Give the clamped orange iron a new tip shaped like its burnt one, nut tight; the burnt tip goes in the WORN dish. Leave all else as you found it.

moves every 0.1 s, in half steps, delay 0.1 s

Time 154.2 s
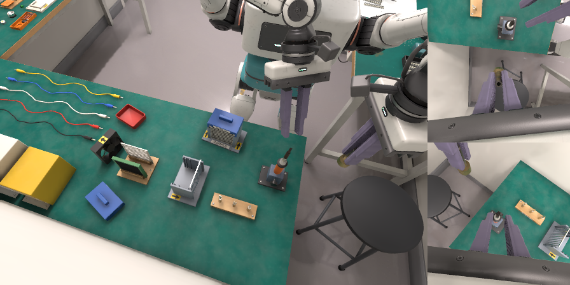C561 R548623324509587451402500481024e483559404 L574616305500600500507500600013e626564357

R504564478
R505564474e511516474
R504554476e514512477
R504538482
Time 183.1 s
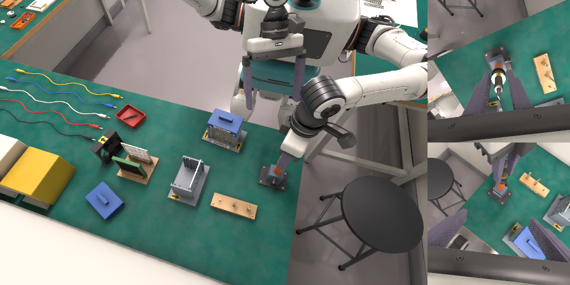C561 R542630354510587451402500481128e464567410 L549649319500600500455500411033e620589341

L500500500500392500500
L500500500500392500500
L500500500500392500500
L500500500500392500500
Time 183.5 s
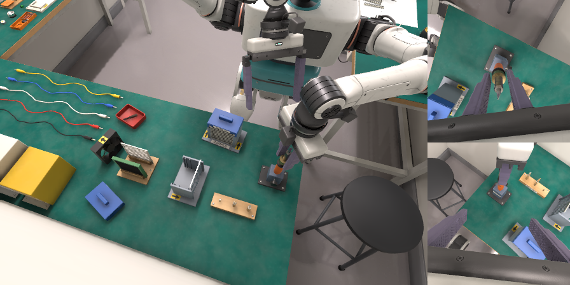C561 R542630354510587451402500481128e464568410 L549649319500600500536500407033e620585343

L500500500500392500500e498476512
L500498500500392500500
L500500500500392500500
L498500499500392500500
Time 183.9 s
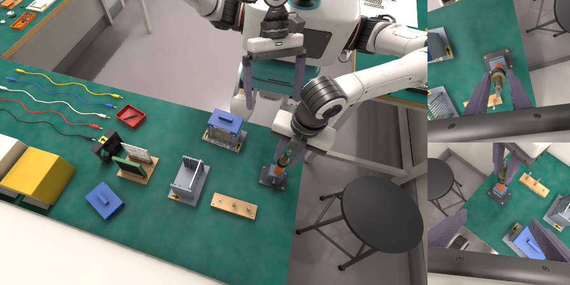C561 R542630354510587451402500481128e464567410 L549649319500600500593500464033e619580345

L500500500500392500500
L500500500500392500500e493474519
L500500500500392500500
L500498500500392500500
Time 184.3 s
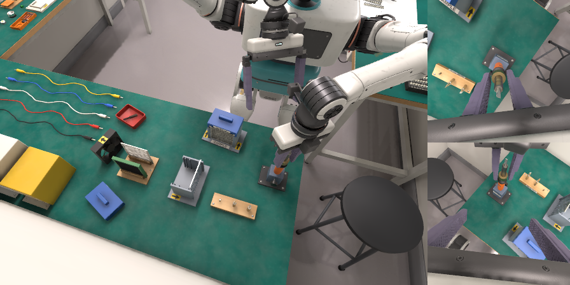C561 R542630354510587451402500481128e464567410 L549649319500600500589500545033e618576348

L500500500500392500500
L500500500500396500467
L499500502500414500500
L500500500500442500500
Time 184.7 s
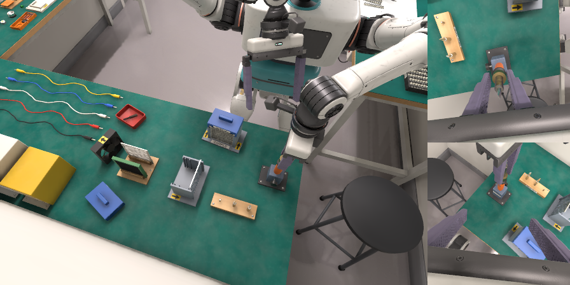C561 R542630354510587451402500481128e464567410 L549649319500600500530500595033e616571352

L501500498500484500500
L501500498500524500500
L500500500500564500500
L500500500500594500500
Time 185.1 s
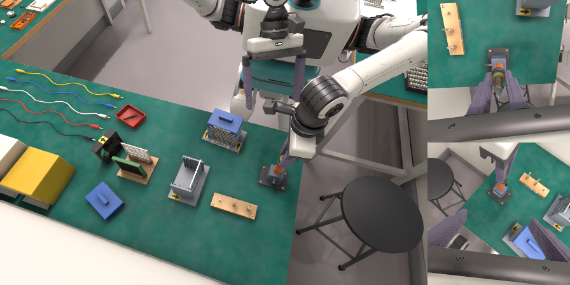C561 R542630354510587451402500481128e464567410 L549649319500600500529500596025e615570352

L500500500500606500500
L500500500500608500500
L500500500500608500500e507518487
L500500500500608500500
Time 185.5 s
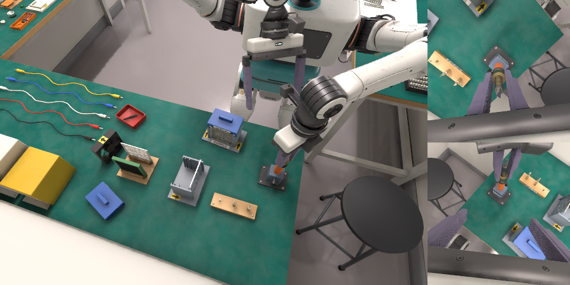C561 R542630354510587451402500481128e464567410 L549649319500600500589500545025e618575348

L500500500500608500500
L500500500500608500500
L500500500500608500500
L500500500500608500500
